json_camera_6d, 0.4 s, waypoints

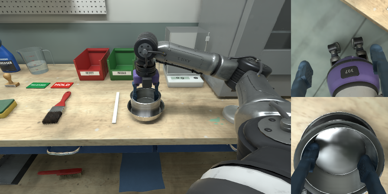R 0 7 567, -1 77 64, 99 -6 8, 69. L -284 -69 195, 0 83 56, 70 -40 59, 100. Camera 393, 0 -83 -56
{"right": {"position": [0.000, 0.007, 0.567], "rotation": [-0.100, -0.641, 0.761, 0.995, -0.057, 0.083], "gripper": 0.069}, "left": {"position": [-0.284, -0.069, 0.195], "rotation": [-0.717, -0.391, 0.577, 0.697, -0.402, 0.593], "gripper": 0.100}}

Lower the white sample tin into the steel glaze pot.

{"right": {"position": [0.000, 0.007, 0.567], "rotation": [-0.100, -0.641, 0.761, 0.995, -0.057, 0.082], "gripper": 0.052}, "left": {"position": [-0.284, -0.069, 0.196], "rotation": [-0.717, -0.390, 0.578, 0.697, -0.402, 0.594], "gripper": 0.100}}
